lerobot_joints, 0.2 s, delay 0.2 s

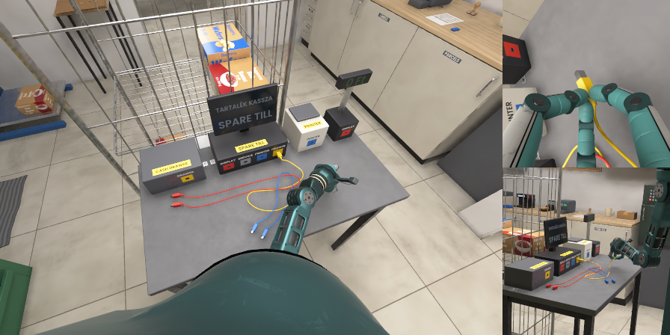R joints 12 9 90 122 26 55, 599 -191 73, 57 -40 -71, -61 38 -70, 5, tips 0 -7 150, 11 7 153, -10 6 153. Torso joints 680. Base. Head 11 54. Camera 102 14 765, 57 11 -81, 19 -98 0
{"j1.pos": 11.7, "j2.pos": 8.8, "j3.pos": 90.0, "j4.pos": 122.4, "j5.pos": 26.1, "j6.pos": 55.3, "grip.pos": 3, "thumb_x.pos": 0.0, "thumb_y.pos": -6.6, "thumb_z.pos": 150.4, "index_x.pos": 11.4, "index_y.pos": 6.6, "index_z.pos": 152.7, "middle_x.pos": -10.5, "middle_y.pos": 6.0, "middle_z.pos": 152.5, "t1.pos": 679.7, "forward.pos": 0.0, "left.pos": 0.0, "turn_left.pos": 0.0, "pan.pos": 11.1, "tilt.pos": 54.4}

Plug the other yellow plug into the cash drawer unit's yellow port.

{"j1.pos": 3.8, "j2.pos": 1.3, "j3.pos": 105.8, "j4.pos": 132.4, "j5.pos": 26.1, "j6.pos": 29.6, "grip.pos": 0, "thumb_x.pos": 0.0, "thumb_y.pos": -5.5, "thumb_z.pos": 149.9, "index_x.pos": 3.3, "index_y.pos": 1.5, "index_z.pos": 148.5, "middle_x.pos": -2.4, "middle_y.pos": 2.0, "middle_z.pos": 148.4, "t1.pos": 679.7, "forward.pos": 0.0, "left.pos": 0.0, "turn_left.pos": 0.0, "pan.pos": 11.0, "tilt.pos": 54.4}
